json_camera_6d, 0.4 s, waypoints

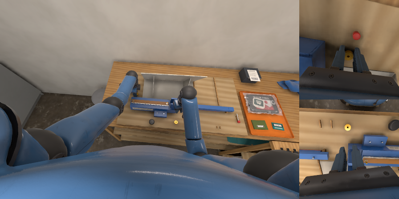R 188 71 813, 0 46 89, -99 12 -6, 18. L -115 -50 1022, 1 46 89, 9 -88 46, 24. Base. Camera 1711, 0 -46 -89
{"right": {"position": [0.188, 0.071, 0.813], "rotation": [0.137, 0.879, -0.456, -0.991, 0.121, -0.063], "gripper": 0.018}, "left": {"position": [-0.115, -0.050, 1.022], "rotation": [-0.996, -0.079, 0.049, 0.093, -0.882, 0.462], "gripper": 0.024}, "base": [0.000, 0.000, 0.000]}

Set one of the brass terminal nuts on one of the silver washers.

{"right": {"position": [0.188, 0.071, 0.813], "rotation": [0.137, 0.879, -0.457, -0.991, 0.121, -0.063], "gripper": 0.018}, "left": {"position": [-0.116, -0.069, 0.961], "rotation": [-0.998, -0.037, 0.041, 0.049, -0.931, 0.363], "gripper": 0.000}, "base": [0.000, 0.000, 0.000]}
